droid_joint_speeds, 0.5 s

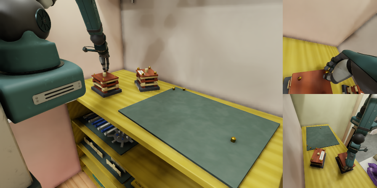R joints -32 51 97 -5 0, 581 343 119, 0 0 -100, 85 53 1, 8, tips 15 34 125, 24 56 126, 6 57 125. Torso joints 756. Base. Camera -106 -461 424, 72 55 -42, 60 -80 -1

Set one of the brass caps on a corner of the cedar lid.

[0.03, -0.16, 0.05, 0.10, 0.00, 0.67, 0.000, -0.020, 0.001, -0.001, 0.032, 0.001, 0.000, 0.029, 0.000, 0.000, 0.000, 0.000, 0.000]
